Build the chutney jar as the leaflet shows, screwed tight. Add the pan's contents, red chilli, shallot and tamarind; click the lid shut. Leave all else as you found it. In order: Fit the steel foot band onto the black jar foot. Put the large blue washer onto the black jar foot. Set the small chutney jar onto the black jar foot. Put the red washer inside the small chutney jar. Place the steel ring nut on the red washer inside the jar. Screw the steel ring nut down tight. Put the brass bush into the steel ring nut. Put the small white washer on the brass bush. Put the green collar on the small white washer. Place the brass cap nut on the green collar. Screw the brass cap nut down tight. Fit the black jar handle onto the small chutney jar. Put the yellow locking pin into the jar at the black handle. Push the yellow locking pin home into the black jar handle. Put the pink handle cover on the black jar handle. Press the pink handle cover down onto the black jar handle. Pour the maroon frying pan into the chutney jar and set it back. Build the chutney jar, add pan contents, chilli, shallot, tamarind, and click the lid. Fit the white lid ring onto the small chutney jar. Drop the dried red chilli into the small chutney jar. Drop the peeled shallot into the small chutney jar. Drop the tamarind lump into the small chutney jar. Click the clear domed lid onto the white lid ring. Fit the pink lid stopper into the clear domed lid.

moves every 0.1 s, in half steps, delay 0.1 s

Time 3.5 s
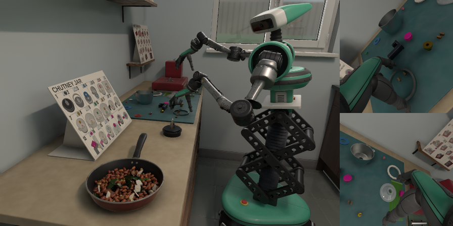C519 R528554641501600500412501547096t515488623i521606624m504606625r487607622l472604602e617530675 L522602572500600500591500458096t515512623i523394624m506394625r490460566l479461560e583580491

L500510500
L500510500
L500510500
L500510500
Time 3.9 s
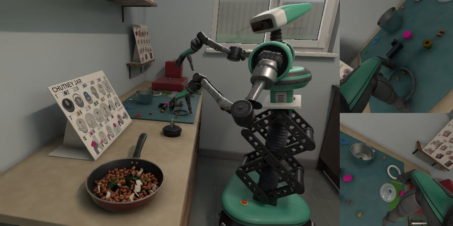C519 R528554641501600500412501547096t515488623i521606624m504606625r487607622l472604602e617530675 L521605572500600500591500458096t515512623i523394624m506394625r490460566l479461560e584581491

L500506500
L500504500
L502504500
L502504500
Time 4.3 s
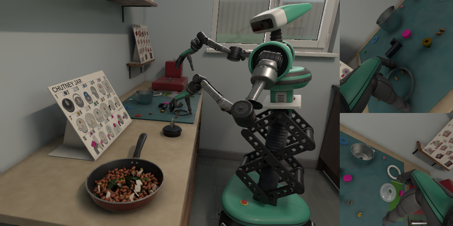C519 R528554641501600500412501547096t515488623i521606624m504606625r487607622l472604602e617530675 L521606572500600500591500458096t515512623i523394624m506394625r490460566l479461560e584581491

L500506500
L500506500
L500500500
hold
